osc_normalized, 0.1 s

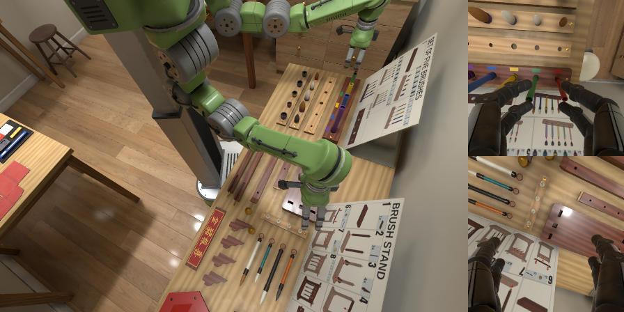R 383 -446 178, 0 0 -100, 0 100 0, 126, tips 18 -74 147, 18 74 147, -18 74 147, -18 -74 147. L 600 133 167, 1 0 -100, 37 93 1, 39, tips 18 28 146, 18 -28 146, -18 -28 147, -18 28 147. Base. Camera 279 -664 866, -16 47 -87, 99 7 -15

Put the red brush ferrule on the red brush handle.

[0.000, 0.000, 0.000, 0.000, 0.000, 0.000, -1.00, 0.000, 0.000, 0.000, 0.000, 0.000, 0.000, 0.000, 0.000, 0.000, 0.000, 0.000, 0.000, -0.127, -0.044, -0.007, -0.001, -0.002, 0.029, 0.37, 0.000, 0.000, 0.000, 0.000, 0.000, 0.000, 0.000, 0.000, 0.000, 0.000, 0.000, 0.000, 0.000, 0.000, 0.000]
